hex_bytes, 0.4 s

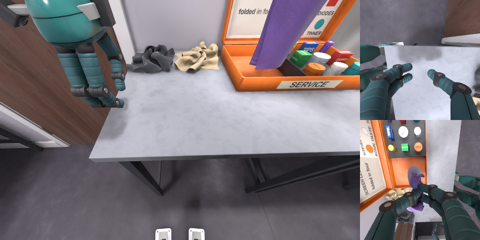R 238 -49 301, 0 100 1, 2 1 -100, 0, tips 0 -7 144, 12 5 145, -12 6 145. L -121 146 181, 0 100 0, 1 0 100, 30, tips 0 24 145, 12 -23 147, -12 -23 147. Base. Head 0 52. Camera 214, 0 79 61, 100 0 0

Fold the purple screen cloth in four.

80A7FB8B5800800800FFF800800800800800800800800800800800800800800800C30800800800800800800800800800800800800800800
